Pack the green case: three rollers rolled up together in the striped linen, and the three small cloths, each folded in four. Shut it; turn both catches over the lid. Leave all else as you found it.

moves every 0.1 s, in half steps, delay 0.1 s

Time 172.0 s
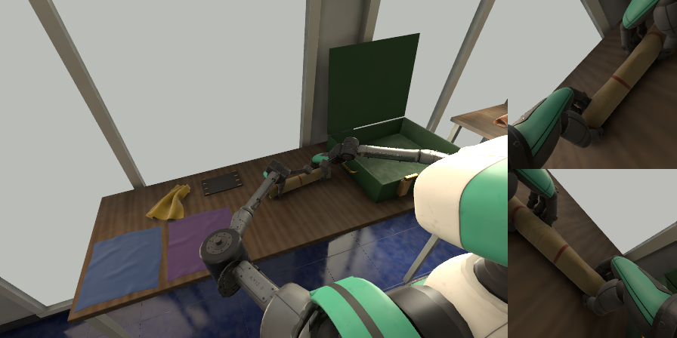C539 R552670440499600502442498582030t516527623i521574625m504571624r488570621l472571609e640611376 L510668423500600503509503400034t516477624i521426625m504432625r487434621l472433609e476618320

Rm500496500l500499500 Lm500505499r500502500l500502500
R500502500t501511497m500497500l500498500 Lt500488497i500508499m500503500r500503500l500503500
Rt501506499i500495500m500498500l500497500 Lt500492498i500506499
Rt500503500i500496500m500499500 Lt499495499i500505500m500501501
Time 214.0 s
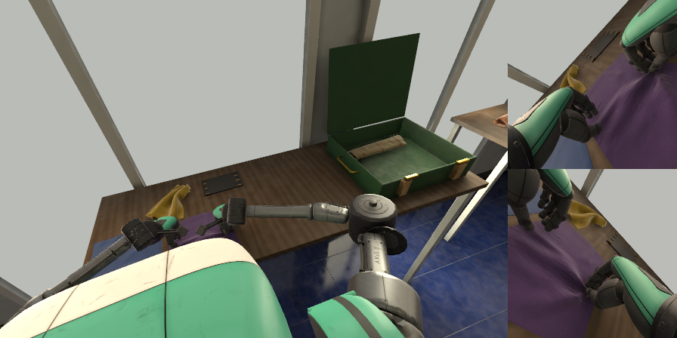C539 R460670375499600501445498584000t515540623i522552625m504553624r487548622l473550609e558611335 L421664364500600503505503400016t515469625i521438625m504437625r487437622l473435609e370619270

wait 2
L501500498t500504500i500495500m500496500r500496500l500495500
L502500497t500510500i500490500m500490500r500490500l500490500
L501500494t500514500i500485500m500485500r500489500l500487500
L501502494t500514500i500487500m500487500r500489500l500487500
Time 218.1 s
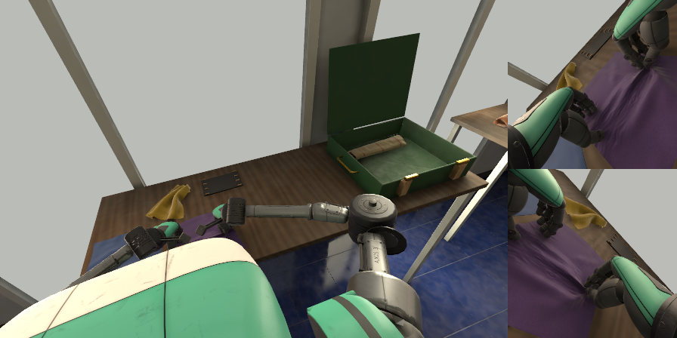C539 R460670375499600501445498584000t514541622i523550625m504552625r487547622l473549609e558611335 L422668362500600505506505400036t515482625i521431626m504431625r487430622l473428609e369621268

Lt499496500i500505500m500504500r500505500l500503500
Lt500489500m500505500r500506500l500505500
Lt500485499i500505500m500505500r500506500
Lt500492499i500506500m500505500r500505500l500505500
Lt500494500m500505500l499505500
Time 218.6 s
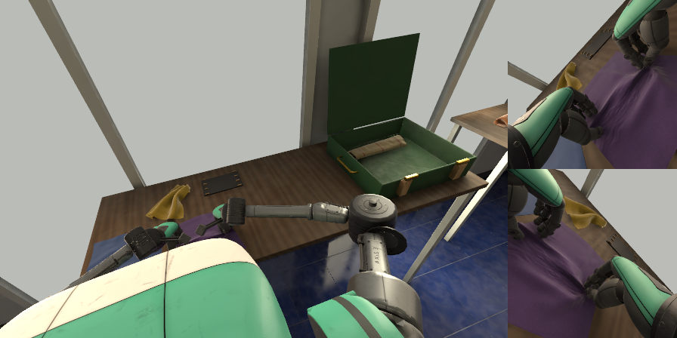C539 R460670375499600501445498584000t514542622i523550625m504552625r487547622l473549609e558611335 L422668361500600505506505400023t515473625i521435626m504435625r487436622l473432609e369621268

Lt500492498i500505499m500503499r500505500l499507500
Lt502479493i500510496m500505498r500505500l500507500
Lt502475490i499513495m500507497r500505500l500506500
Lt501487495i499507497m500504498
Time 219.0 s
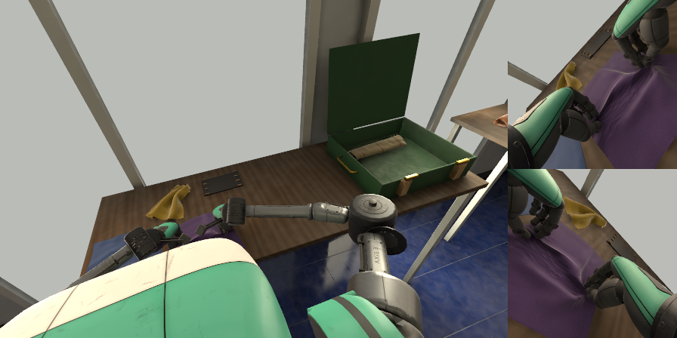C539 R460670375499600501445498584000t514542622i523550625m504552625r487547622l473549609e558611335 L422668361499600505506505400004t516461622i521443624m504440625r487442622l472440609e369621268

Lt501494498i500505499m500501500
Lt501498500i500503500m500500501r500501500
Lt500501501i500502500m500499501r500501500l500501500
Lt500502501m500500501r500502500l500502500
Lt500503501i500501500r500502500
Lt500503501
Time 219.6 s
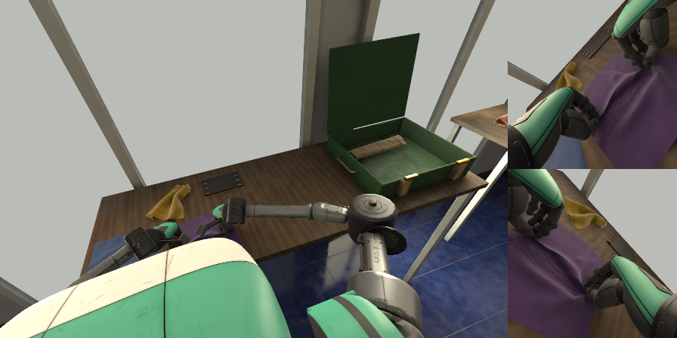C539 R460670375499600501445498584000t514542622i523550625m504552625r487547622l473549609e558611335 L422668361500600505506505400000t515459622i521445624m504443625r487446622l472445609e369621268

Lt500503501i500499500
Lr500501500l500501500
Lt500502501
Li500500501
Rt504522490l500501500 Lt500502501i500499501m500499501l500499500
R500498500t502508497i498500499m500505500r499511502l496511503 L500496500t500511502i501490502m500490502r499489502l498490502
R500496500t500479504i499524503m499524503r498530503l496530503 L500494500498500499500t500528502i501474502m500473502r499472503l497474502
R500492500t501458502i501540501m500542501r499543500l500543497 L499492502t500537500i500469501m500470500r499462500l499464498
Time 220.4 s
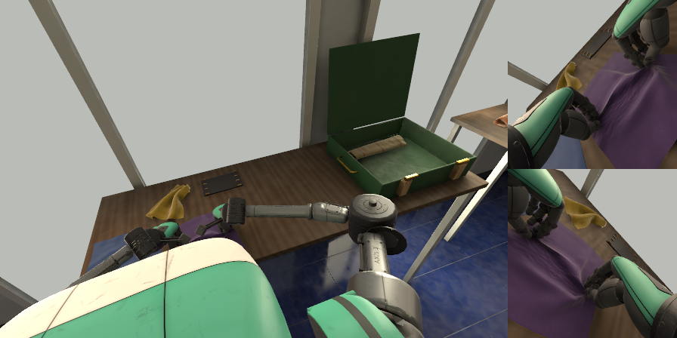C539 R460670375499600501445498584000t514542622i523553626m504555625r487554623l470556611e558611335 L422668361500600505506505400016t515468625i521437626m504437626r487441623l471439611e369621268

R501492498t501456502i499539500r500536498l504531495 L499492502t500530499i500472499m500472499r501472498
R501492498i498526497m501521498r502520497l503517495 L500492500i500484498m500484498r502486498
R500494500i498510498r502508498l501508497 L500492500497502501500t500506499r501492498l502492497
Rm500503499r501503499l500505498
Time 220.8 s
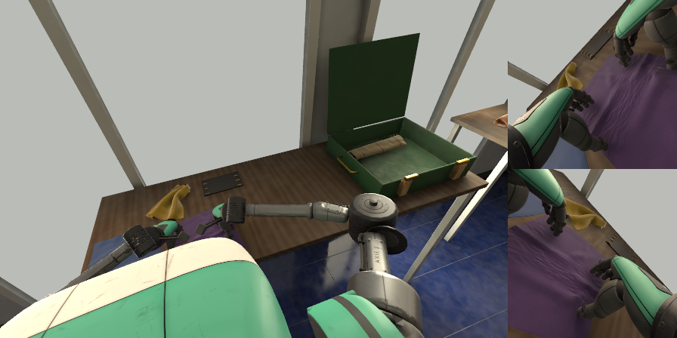C539 R460669375499600501445498584083t515498625i521596626m504595626r487595622l472594608e558610335 L422666362500600504506504400083t515503625i521405626m504404626r487408623l471407608e369620269

L500498500500500500500r500496499
hold
Rt500501500
hold
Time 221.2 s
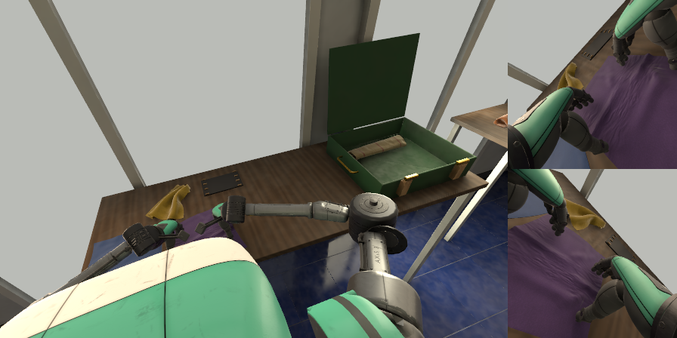C539 R460669375499600501445498584085t515497625i521597625m504597625r487597622l472598606e558610335 L422666362500600504506504400084t515503624i521404626m504403625r487403622l473404606e369620269

hold
R502498501
R502496501498502499500 L498498499500498500500
R501496503500504500500 L498496499500496500500
R501494503500504500500 L498494496500496500500
R502494504500504500500 L499494497500496500500
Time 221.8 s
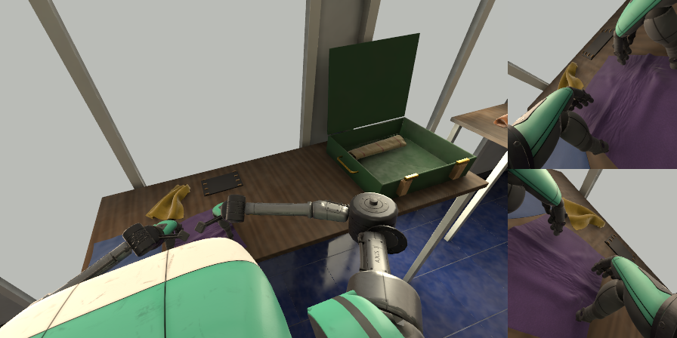C539 R460668375499600501446499584085t515497625i521597625m504597625r487597622l472598606e558610335 L422666361500600503508503400084t515503624i521404626m504403625r487403622l473404606e369620269

R502494504500506500500 L497494498500496500500
R502494504 L498494499500496500500
R502494504500504500500 L497494498497496501500
R502494504500504500500 L498494496497496501500
